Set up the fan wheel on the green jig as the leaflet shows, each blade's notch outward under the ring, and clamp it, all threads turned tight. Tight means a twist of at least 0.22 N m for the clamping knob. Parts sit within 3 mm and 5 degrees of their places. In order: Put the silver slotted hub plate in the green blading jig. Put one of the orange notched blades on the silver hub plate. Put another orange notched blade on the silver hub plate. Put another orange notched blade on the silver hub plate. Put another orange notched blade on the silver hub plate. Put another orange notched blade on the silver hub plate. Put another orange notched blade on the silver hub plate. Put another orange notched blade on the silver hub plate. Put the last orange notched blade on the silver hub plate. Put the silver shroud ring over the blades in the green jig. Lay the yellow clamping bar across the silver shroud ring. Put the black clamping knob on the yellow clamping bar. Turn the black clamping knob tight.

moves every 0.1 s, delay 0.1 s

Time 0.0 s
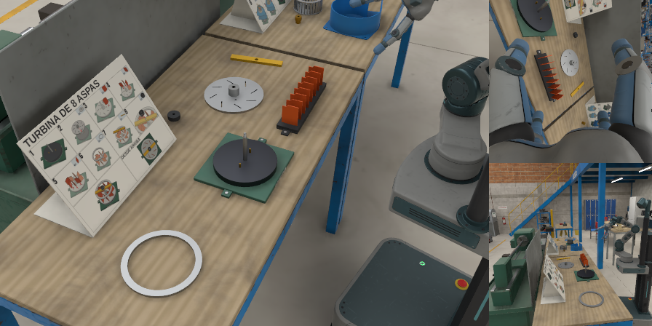C543 R579673577422561515494469595161t500407658i593500658m500593658r407500658e676662531

hold
R500497500
R500490500e500491500
R500482500e500482500
R500478500e500477500
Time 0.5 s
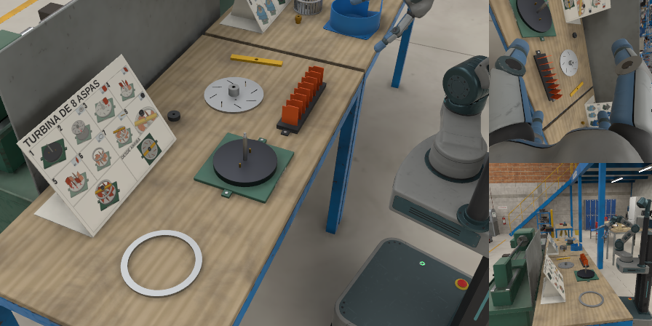C543 R579671577422561515494469595161t500407658i593500658m500593658r407500658e676661531

R500480500e500478499
R500484500e500483498
hold
hold
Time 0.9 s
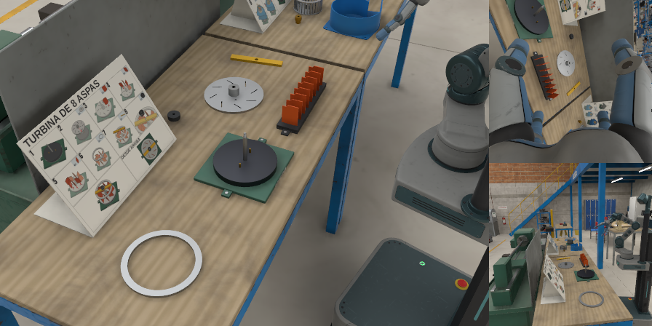C543 R579662577422561515494469595161t500407658i593500658m500593658r407500658e676652531

hold
hold
hold
B501500503
B503500512
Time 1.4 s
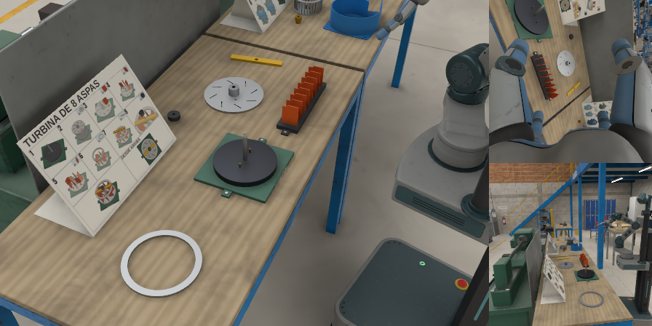C543 R579662577422561515494469595161t500407658i593500658m500593658r407500658e676651531

B506500525
B509500538
R499500500 B512501549
B514501558
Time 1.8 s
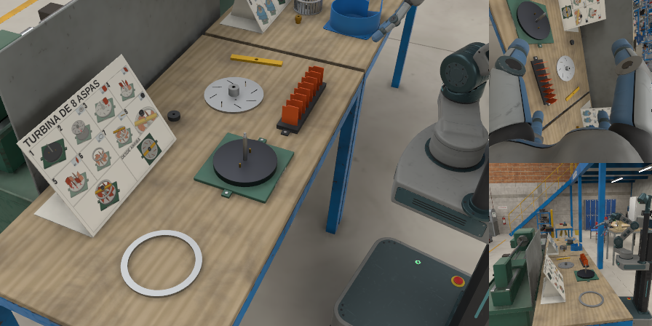C543 R573662574421561510487469594161t500407658i593500658m500593658r407500658e673651534

B516501565
B517501570
B518501574
B518501575
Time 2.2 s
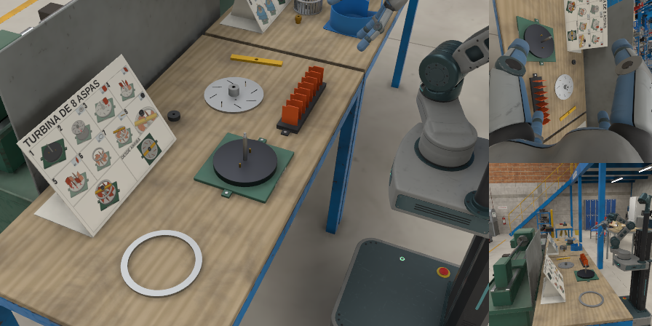C543 R558662561421561494469469590161t500407658i593500658m500593658r407500658e663651542

B518501574
R500500499 B518501570
B516501564
B514501556
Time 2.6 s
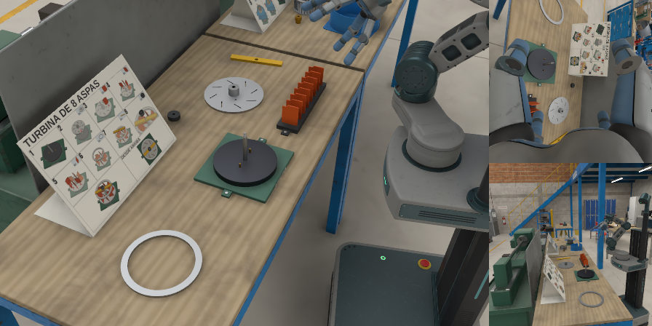C543 R544662543424561476450469581161t500407658i593500658m500593658r407500658e651652548

B511501547
B509501535
R500499501 B506500523
hold
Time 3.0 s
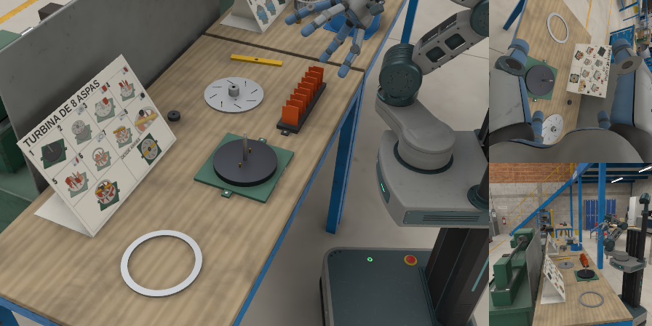C543 R536662530429561465438469572161t500407658i593500658m500593658r407500658e642652551

R501500501 B503500495
B507500480
B513500464
R498500501 B518499449
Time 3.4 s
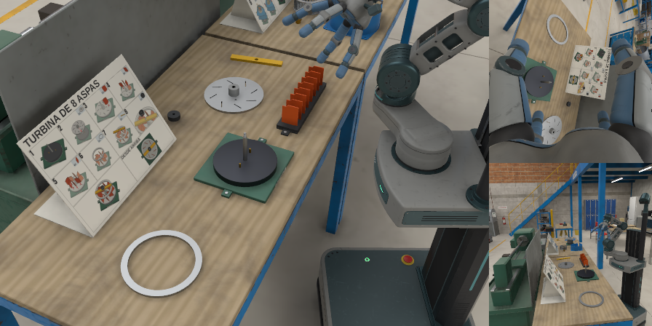C543 R535662531428561466439469573161t500407658i593500658m500593658r407500658e640651551

B523499439
R500500501 B525499433
B526499431
B525499431
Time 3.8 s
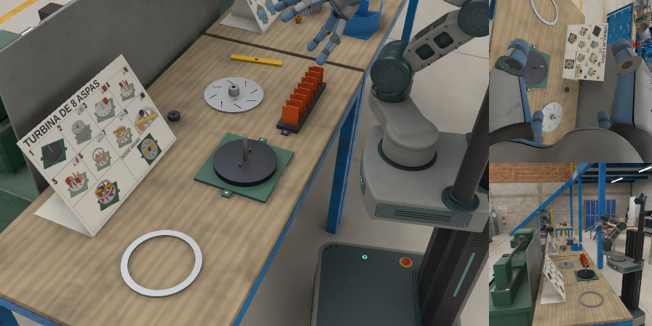C543 R528662548424561479452469582161t500407658i593500658m500593658r407500658e635651549

B523499437
B520499446
B515499459
B510500475
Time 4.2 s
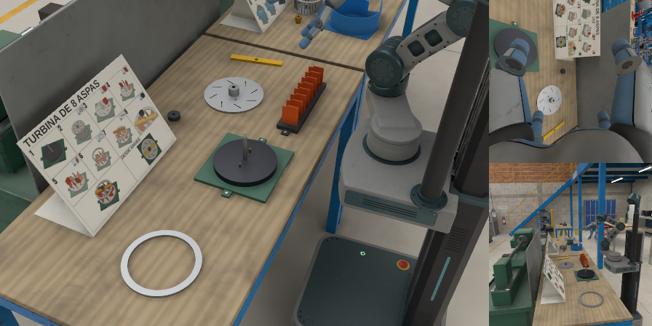C543 R524662568421561494469469590161t500407658i593500658m500593658r407500658e629651549

hold
R500500499
hold
hold
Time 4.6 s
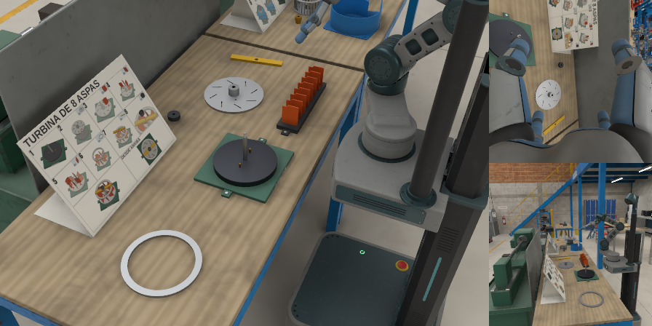C543 R523662573421561497473469591161t500407658i593500658m500593658r407500658e628651549

R499500500
hold
hold
hold
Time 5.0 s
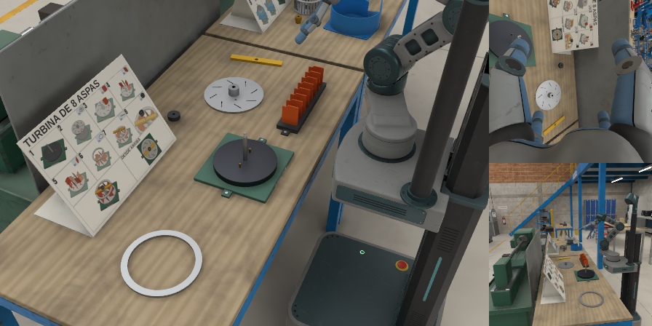C543 R523662572421561497473469591161t500407658i593500658m500593658r407500658e628651549

R499501500
R496503500502498499500
R492507501504494497500e495495509
R486512501507491495500e492494515
R481517501510487493500e487493519
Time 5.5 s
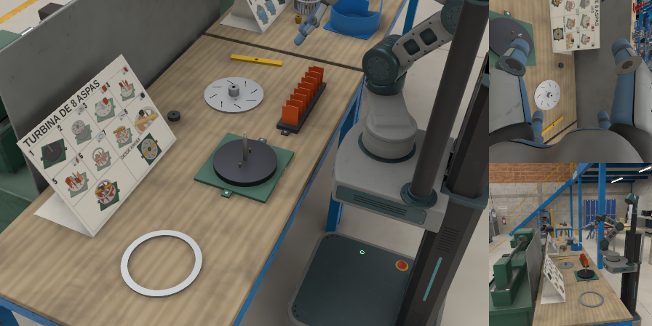C543 R521663572422562496469467589161t500407658i593500658m500593658r407500658e627651550

R476523498513483492500e481491522
R474529495515479490500e476490523
R473534490517476488500e471490524
R473539485518472487500e466489523
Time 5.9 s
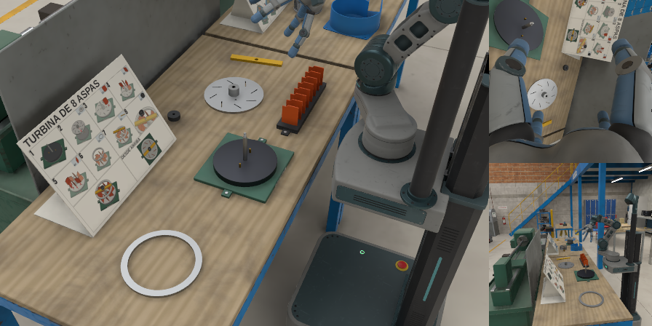C543 R512673571432573490444458571161t500407658i593500658m500593658r407500658e619646559

R476543479519468486500e461489520
R481545476519466485500e458490516
R486544473519465484500e456491511
R491542471518464485500
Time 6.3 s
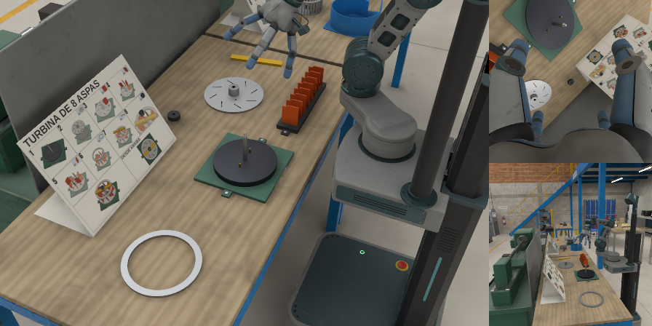C543 R503692564455588485412460526161t500407658i593500658m500593658r407500658e602641568

R497539471516464485500
R502534474514466486500
R504528477512470487500
R506522481510474489500e470497491
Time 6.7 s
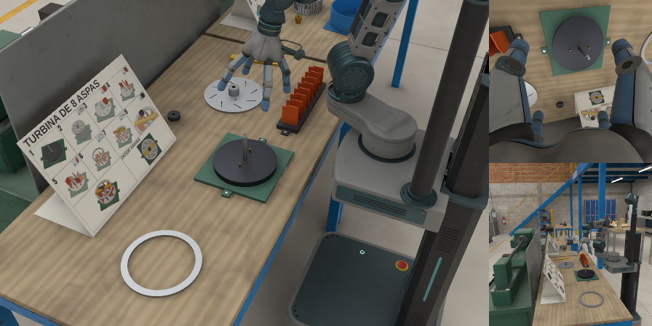C543 R502708552483598490407481469161t500407658i593500658m500593658r407500658e584638569

R506517485508479491500e477498490
R505511489505485493500e483499492
R503506494503491496500
R501502498
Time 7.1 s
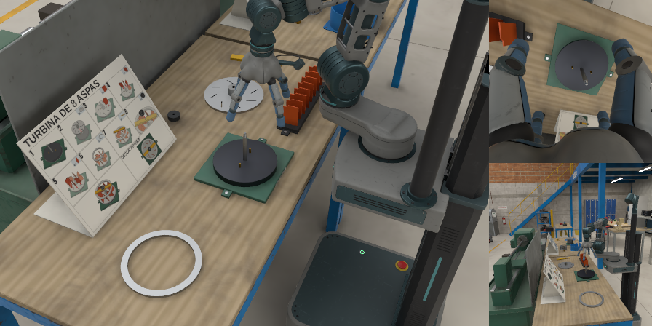C543 R505716545499600499420498440161t500407658i593500658m500593658r407500658e573637566

hold
hold
hold
R497502513t500511500i490500500m500490500r510500500
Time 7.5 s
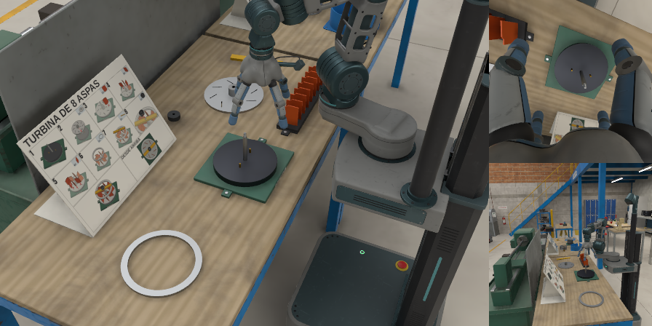C543 R505717545500600500422500437161t500407658i593500658m500593658r407500658e573637566

R493504527t500512500i488500500m500488500r512500500
R489506543t500511500i489500500m500489500r511500500
R487507553t500510499i490500499m500490499r510500499
R486508558t500511500i489500500m500489500r511500500
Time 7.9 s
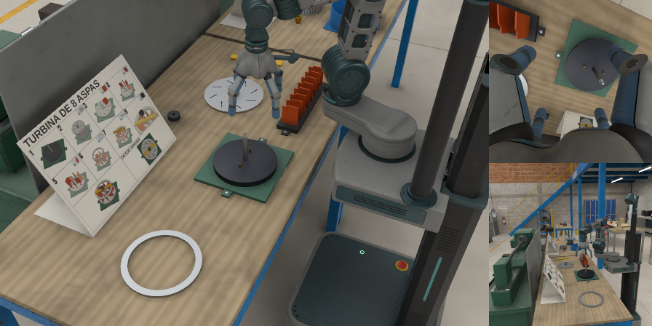C543 R501719558500600499422500437143t500419658i581500658m500581658r419500658e572636566

R485508560501500500500t500511500i489500500m500489500r511500500
R485508560t500512500i489500500m500489500r511500500
R485508560t500511500i489500500m500489500r511500500
R485508560t500511500i489500500m500489500r511500500
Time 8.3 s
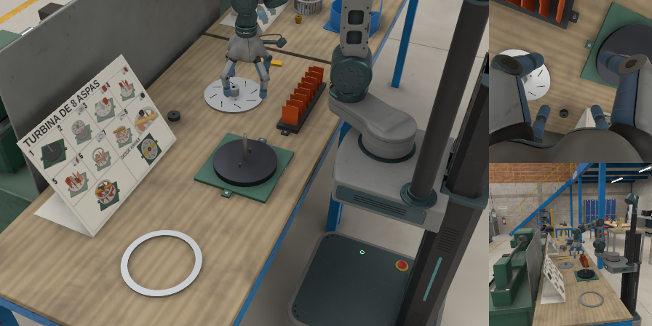C543 R495722583501600499422500437116t500434658i569500658m500569658r431500658e564636570

R485508560t500512500i489500500m500489500r511500500
R485508560t500512500i489500500m500489500r511500500
R485509559t500512500i488500500m500488500r512500500
R486513555t500512500i488500500m500488500r512500500
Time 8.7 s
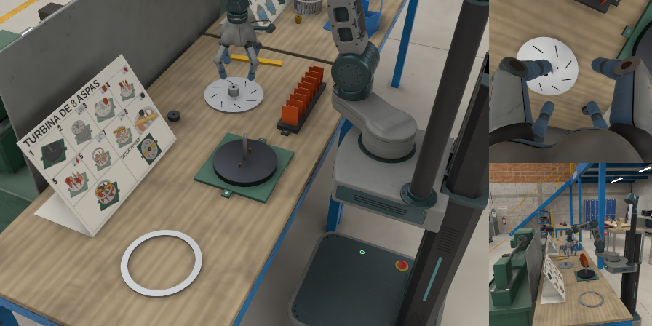C543 R489726609501600499422500437089t500448658i556500658m500556658r444500658e553639579

R488520546t500505500i488500500m500488500r512500500
R493535528t500505500i494500500m500494500r506500500
R497547510i494500500m500494500r506500500
R499543500t500506498i493500498m500493498r507500498
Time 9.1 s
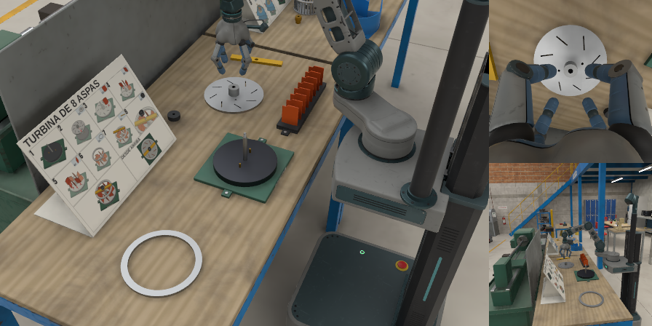C543 R485737625501600499422500437069t500457658i545500658m500545658r455500658e543645590

R499531498t500501499i498500499m500498499r502500499
R500516499t500499500i499500500m500499500r501500500
Rt500498501
hold
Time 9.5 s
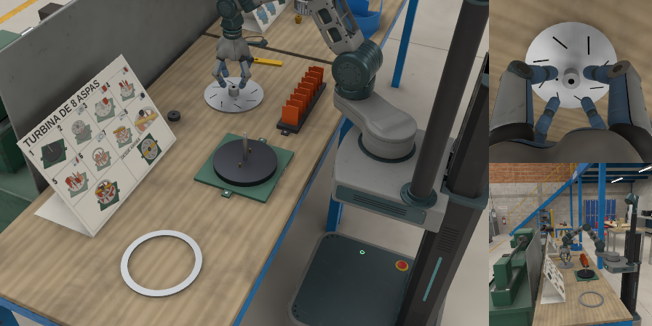C543 R485749625500600500422500437063t500459657i541500657m500541657r459500657e539648592

hold
R499512499
R499524498
R499526499
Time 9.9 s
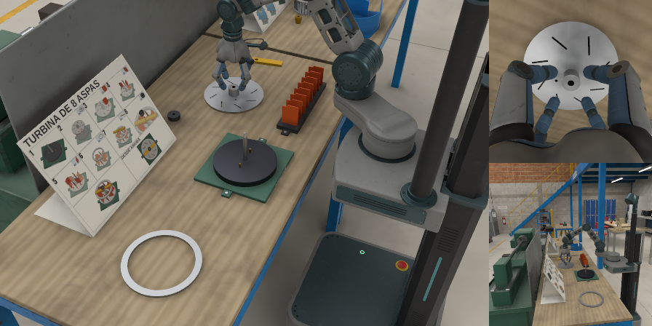C543 R485752624500600500422500437064t500459657i541500658m500541658r459500658e538649592

R500519499
R501510500
hold
R500500500
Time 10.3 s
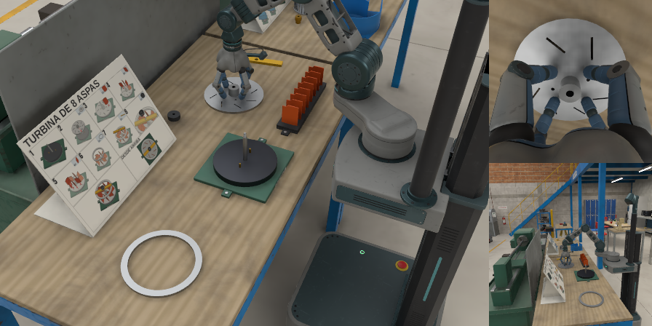C543 R485759624500600500422500437064t500459657i541500658m500541658r459500658e535651594

R500500500
Rt500505500i495500500m500495500r505500500
R500500500
Rt500505500i495500500m500495500r505500500
Rt500505500i495500500m500495500r505500500
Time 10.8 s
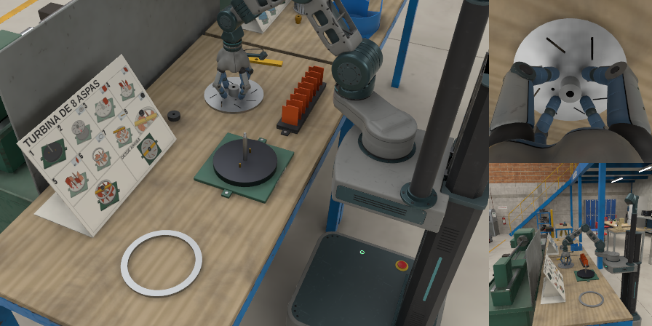C543 R485759624500600500422500437056t500463657i537500658m500537658r462500658e535651594

Rt500505500i495500500m500495500r505500500
Rt500505500i495500500m500495500r505500500
Rt500505500i495500500m500495500r505500500
Rt500505500i495500500m500495500r505500500
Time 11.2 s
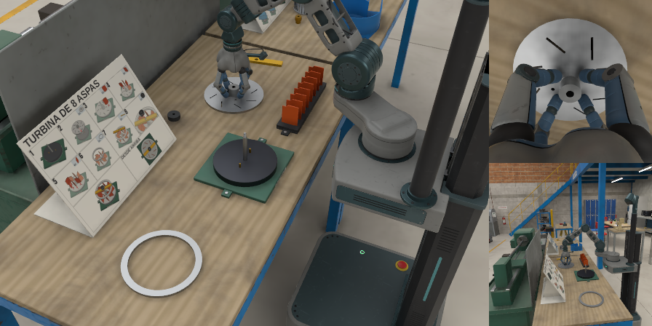C543 R485759624500600500422500437045t500469657i532500658m500532658r468500658e535651594

Rt500505500i495500500m500495500r505500500
Rt500505500i495500500m500495500r505500500
Rt500505500i495500500m500495500r505500500
Rt500503500i495500500m500495500r505500500
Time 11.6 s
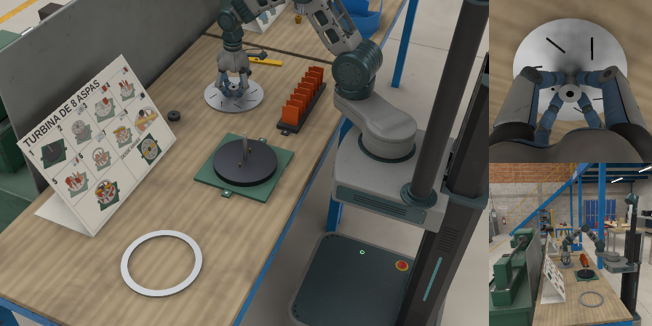C543 R485759624500600500422500437033t500474658i526500658m500526658r474500658e535651594

Rt500499500i495500500m500495500r501500500
Rt500506498i493500497m500493497r508500497
Rt500515493i480500489m500479489r521500489
Rt500524487i468500480m500468480r534500480
R500498500t500525486i465500477m500465477r536500477
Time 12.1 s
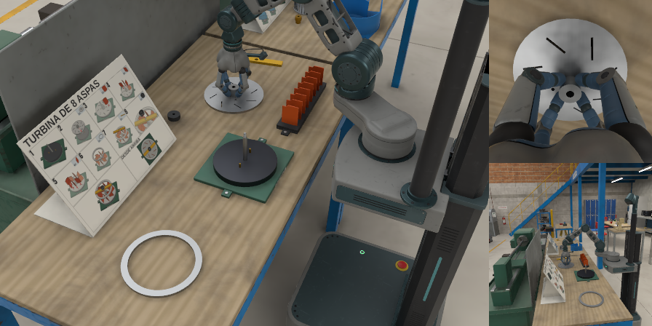C543 R485759624500600500422500437028t500476657i523500657m500523657r476500657e535651594

R500489500i466500478
R500478499
R500461496500501501500
R501448490500503500500
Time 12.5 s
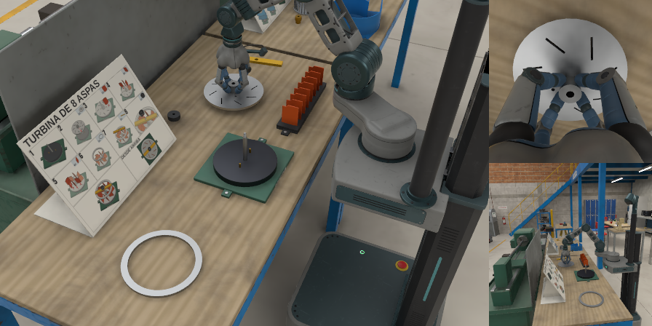C543 R485753624500600500422500437027t500477657i523500657m500523657r477500657e537650593

R502443480500506500500
R503447469500509500500
R505456457500511500500
R506465449500513500500
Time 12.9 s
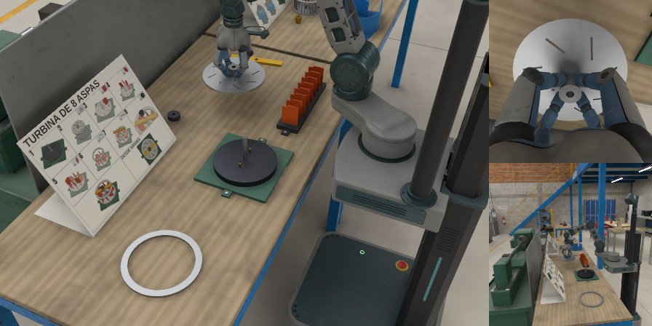C543 R486732614499600500416500446027t500477657i522500657m500523657r477500657e545642584

R506475443500514499500e521489475
R506482441499515499500e519492477
R507489440499515500500
R507494438499515500500
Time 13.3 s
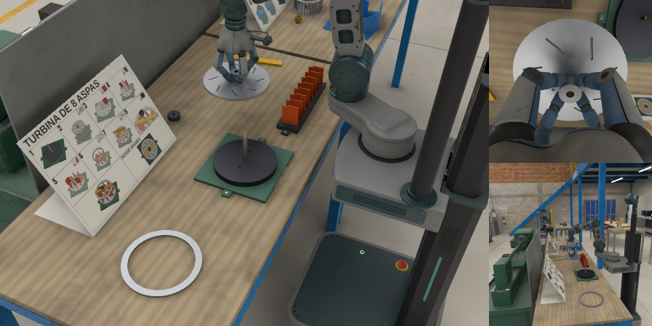C543 R489723591500600501407500464027t500477657i522500657m500523657r477500657e554637573

R507496437499514499500
R507497438499513499500
R507498438499512500500
R507498438499511500500
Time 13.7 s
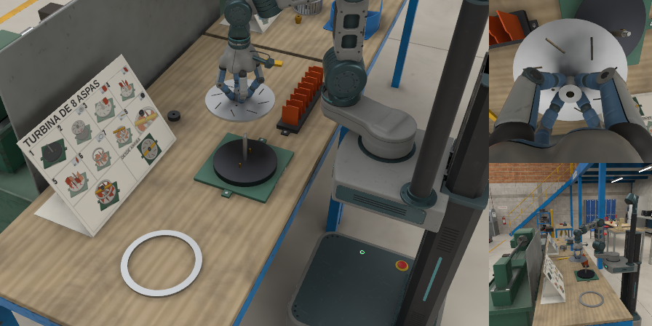C543 R491723564500600501401500484027t500477657i522500657m500523657r477500657e560636564

R506498441499507500500
R506499447499504500500
R504503461
R503505476
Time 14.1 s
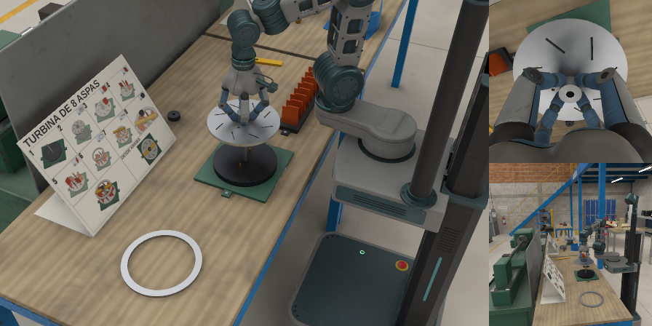C543 R494723541499600500400499494027t500477657i522500657m500523657r477500657e561636558

R501503489
hold
hold
hold
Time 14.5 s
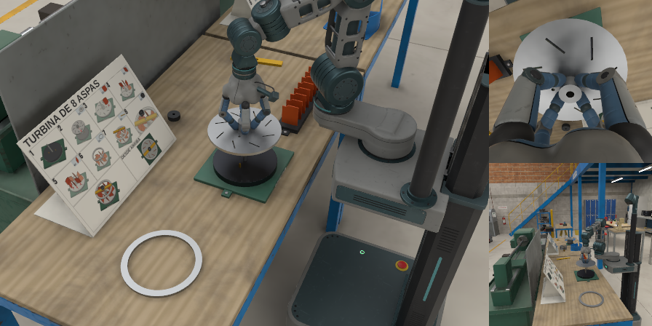C543 R494725536500600500400500494027t500477657i522500657m500523657r477500657e560636556

hold
R501503500500501500500
R501507500
R500509500500501500500
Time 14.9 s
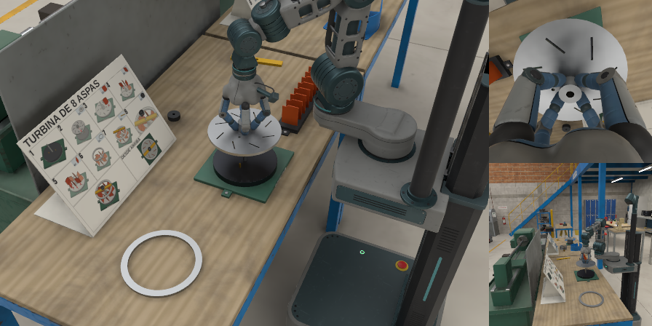C543 R494727537500600500400500495027t500477657i522500657m500523657r477500657e559636556

R500508500
R501509500
R501508500
R500503500
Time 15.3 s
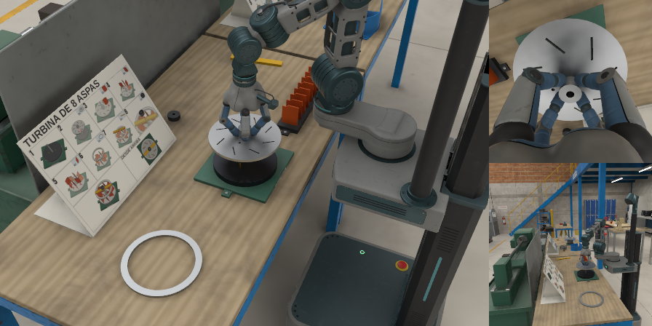C543 R494731537500600500400500495027t500477657i522500657m500523657r477500657e557636556

R500499500
hold
hold
R500510500
R500523500
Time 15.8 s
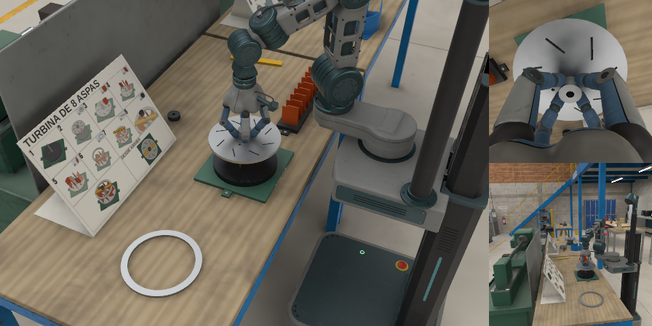C543 R494732537500600500400500495027t500477657i522500657m500523657r477500657e557636556

R500531500
R500530500
R500524500t500523487i466499478m499466477r535499477
R500516500i466499478m499466477r535499477
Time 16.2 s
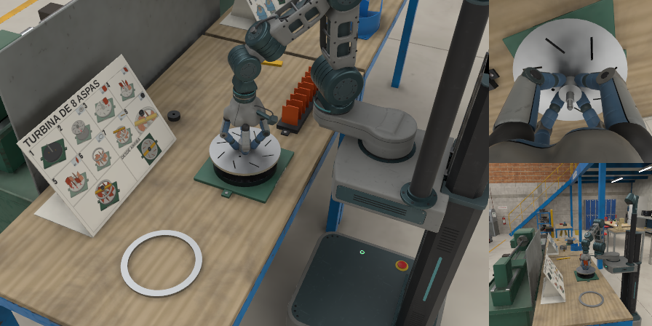C543 R494745537500600500400500495027t500477657i522500657m500523657r477500657e549636553

R500512500i466499478m499466477r535499477
R500510500i466499478m499466477r535499477
R500505500i466499478m499466477r535499477
Rt500523488i466499478m499466478r535499478
